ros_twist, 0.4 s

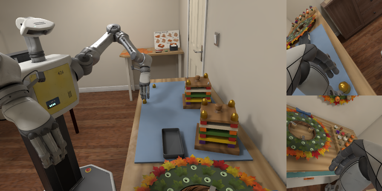R 544 -341 260, 0 0 -100, 98 -17 0, 30, tips 15 28 134, 25 73 135, 7 74 135, -11 74 132. L 394 398 63, 0 0 -100, -42 91 0, 37, tips 14 -24 134, 25 -77 135, 7 -78 136, -11 -78 132. Base. Camera 928 -536 558, -46 79 -42, 88 47 -8

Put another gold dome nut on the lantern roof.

right_twist: {linear: {x: 0.000, y: 0.000, z: 0.000}, angular: {x: 0.00, y: 0.00, z: 0.00}}
right_gripper: {position: 0.030}
right_thumb: {thumb_x: 0.000, thumb_y: 0.000, thumb_z: 0.000}
right_index: {index_x: 0.000, index_y: 0.000, index_z: 0.000}
right_middle: {middle_x: 0.000, middle_y: 0.000, middle_z: 0.000}
right_ring: {ring_x: 0.000, ring_y: 0.000, ring_z: 0.000}
left_twist: {linear: {x: -0.003, y: 0.001, z: -0.064}, angular: {x: 0.00, y: 0.00, z: 0.00}}
left_gripper: {position: 0.031}
left_thumb: {thumb_x: 0.002, thumb_y: -0.010, thumb_z: 0.000}
left_index: {index_x: 0.000, index_y: 0.009, index_z: -0.001}
left_middle: {middle_x: 0.000, middle_y: 0.011, middle_z: -0.001}
left_ring: {ring_x: 0.000, ring_y: 0.011, ring_z: 0.000}
cmd_vel: {linear: {x: 0.000, y: 0.000}, angular: {z: 0.000}}
